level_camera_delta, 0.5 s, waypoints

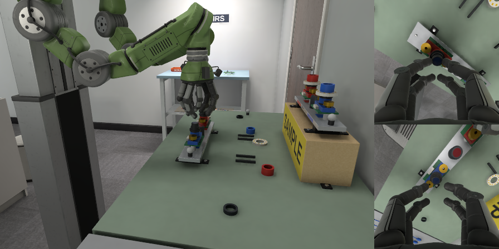R 30 214 741, 2 100 -2, 87 0 50, 29, tips 18 -23 146, 18 23 146, -18 23 147, -18 -23 147. L 39 248 913, -2 100 0, 42 1 -91, 19, tips 18 18 147, 18 -17 147, -18 -9 145, -18 9 145. Base. Camera 366, -1 33 95, 100 2 0

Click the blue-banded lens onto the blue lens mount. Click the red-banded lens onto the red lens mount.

R500500500500500500499t500500500i500499500m500500500r500500500 L500489500500500500491t500496499i500503499m500496501r500504501
